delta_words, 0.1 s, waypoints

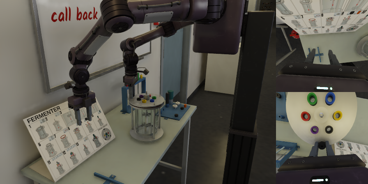R -42 455 1190, 0 100 0, -26 0 -97, 24. L -244 452 881, 0 100 0, 66 0 75, 44. Base. Camera 691, -1 34 94, 100 2 0

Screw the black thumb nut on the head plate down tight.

R down 1 near 1 cw 16 open 10 L left 1 tipaway 0 B500501500
